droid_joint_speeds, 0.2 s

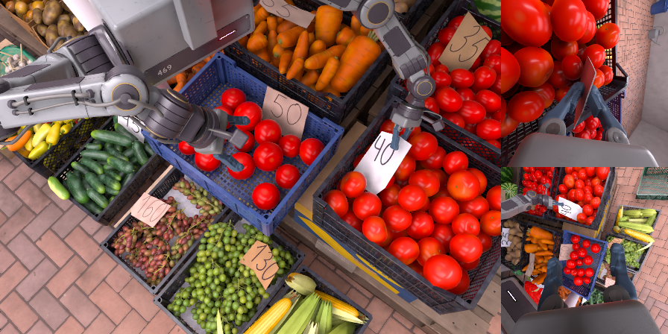R joints 143 42 66 124 42 -27 145, 341 -64 934, 20 53 -83, 72 -65 -24, 72. L joints 52 50 56 40 -18 -45 126, 400 390 508, 37 -56 -74, -16 -82 54, 2. Torso joints 549. Base. Camera 698 -223 1671, -38 18 -91, 56 83 -6

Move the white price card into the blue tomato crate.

[0.00, 0.00, 0.00, 0.00, 0.00, 0.00, 0.00, 0.00, 0.51, 0.40, -0.35, 0.53, 0.09, 0.01, -0.07, 1.00, 0.000, 0.000, 0.000, 0.00]
